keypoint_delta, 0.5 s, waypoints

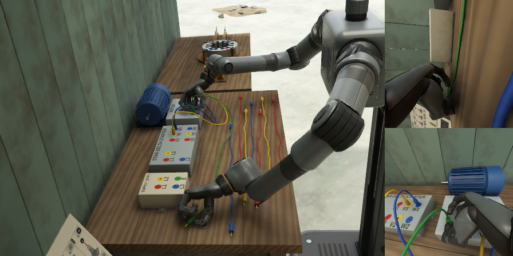R -72 744 1556, -5 75 -66, -96 14 24, 10, tips 17 28 108, 26 65 109, 6 44 75, -13 40 66. L -91 808 947, -44 64 -63, 89 21 -42, 10, tips 17 -28 107, 26 -65 109, 6 -44 75, -13 -41 67. Base. Camera 814, -5 47 88, 100 10 0

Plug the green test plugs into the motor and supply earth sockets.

R500500500504500499495501501i500500500m500500500r500500500 L500499500491498504508502496t501495500i500510500m500500500r500500500 B500500500
